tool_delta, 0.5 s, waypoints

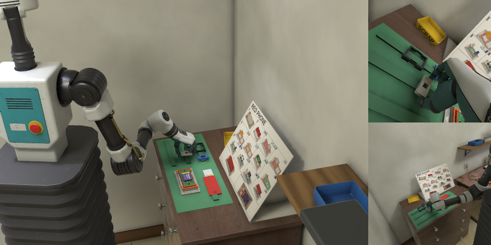R -52 1168 1710, 1 100 0, 98 -1 20, 29, tips 19 16 124, 14 75 126, 6 45 63, -10 43 56, -22 42 51. Base. Camera 1196, -3 51 86, 100 5 0

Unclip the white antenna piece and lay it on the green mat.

R500500514500501500486t500502500i501498500m500499501r500500500l500500500 B500500500
